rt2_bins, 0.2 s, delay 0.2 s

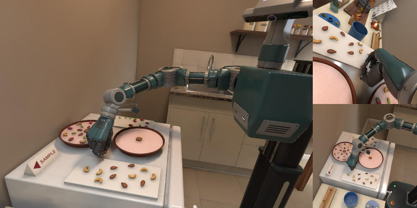R 591 93 35, 1 -1 -100, 18 98 -1, 2, tips 18 33 107, 19 57 108, 6 44 69, -10 40 61, -21 39 56. Base. Camera 369 579 432, 7 -94 -33, -99 -11 9

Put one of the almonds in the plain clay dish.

0 107 92 126 127 129 153 255 128 128 128 128 128 128 128 128 128 128 128 128 128 128 128 128 128 128
